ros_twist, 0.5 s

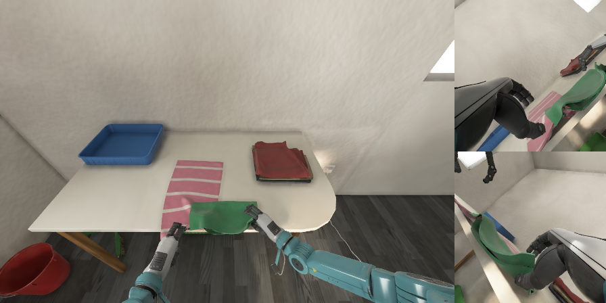R 448 -95 41, 58 47 -66, 52 42 75, 50, tips 16 14 124, 21 80 125, 4 79 125. L 336 155 117, 63 -11 -77, -76 14 -64, 51, tips 14 -14 124, 21 -80 125, 4 -80 125. Base. Head 0 42. Camera 113 0 712, 74 0 -67, 0 -100 0

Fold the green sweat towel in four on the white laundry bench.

right_twist: {linear: {x: 0.031, y: -0.002, z: 0.000}, angular: {x: 0.00, y: 0.00, z: 0.05}}
right_gripper: {position: 0.050}
right_thumb: {thumb_x: 0.000, thumb_y: 0.000, thumb_z: 0.000}
right_index: {index_x: 0.000, index_y: 0.000, index_z: 0.000}
right_middle: {middle_x: 0.000, middle_y: 0.000, middle_z: 0.000}
left_twist: {linear: {x: 0.000, y: 0.000, z: 0.000}, angular: {x: 0.00, y: 0.00, z: 0.00}}
left_gripper: {position: 0.052}
left_thumb: {thumb_x: 0.000, thumb_y: 0.000, thumb_z: 0.000}
left_index: {index_x: 0.000, index_y: 0.000, index_z: 0.000}
left_middle: {middle_x: 0.000, middle_y: 0.000, middle_z: 0.000}
cmd_vel: {linear: {x: 0.000, y: 0.000}, angular: {z: 0.000}}
head: {pan: 0.00, tilt: 0.00}
